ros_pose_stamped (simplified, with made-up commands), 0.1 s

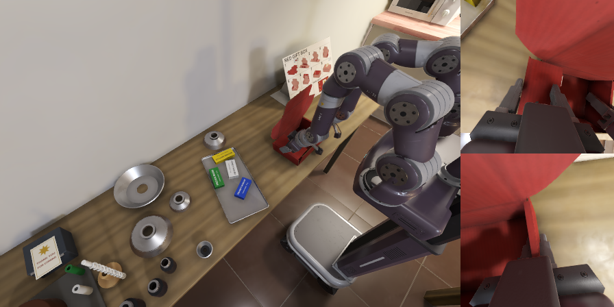R 442 -116 25, 49 3 -87, 6 -100 0, 14. L 429 112 89, 51 -13 -85, 8 -98 20, 58. Base. Camera 128 723 844, 46 -40 -79, -66 -75 -1
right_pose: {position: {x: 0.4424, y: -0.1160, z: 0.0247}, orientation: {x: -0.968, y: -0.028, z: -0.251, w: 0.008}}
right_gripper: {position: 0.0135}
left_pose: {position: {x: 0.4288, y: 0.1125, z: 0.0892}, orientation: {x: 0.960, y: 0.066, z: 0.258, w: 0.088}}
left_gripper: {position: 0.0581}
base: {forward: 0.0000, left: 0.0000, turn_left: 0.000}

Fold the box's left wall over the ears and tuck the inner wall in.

right_pose: {position: {x: 0.4427, y: -0.1158, z: 0.0190}, orientation: {x: -0.965, y: -0.032, z: -0.259, w: 0.010}}
right_gripper: {position: 0.0095}
left_pose: {position: {x: 0.4306, y: 0.0998, z: 0.0872}, orientation: {x: 0.966, y: 0.046, z: 0.256, w: 0.008}}
left_gripper: {position: 0.0577}
base: {forward: -0.0001, left: -0.0001, turn_left: 0.000}
